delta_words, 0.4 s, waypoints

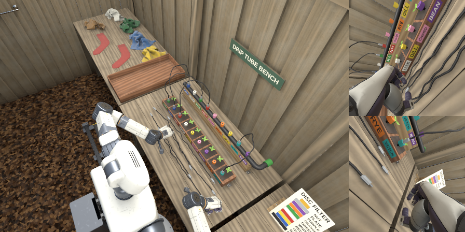R 214 1313 328, 29 88 -38, 85 -6 52, 11, tips 17 28 107, 17 66 108, 6 43 74, -10 41 66, -22 39 60. L -70 1311 823, -16 88 45, -90 6 -43, 11, tips 17 -29 107, 17 -66 108, 6 -43 74, -10 -40 66, -21 -39 59. Base. Camera 2204, -1 80 60, 100 1 0

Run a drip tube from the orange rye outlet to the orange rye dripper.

R right 0 tipaway 0 open 1t499499500i500500500m500500500r500500500l500500500 L right 0 tipaway 0 open 1t500500500i500500501m500500500r500500499l500500500 B500517500
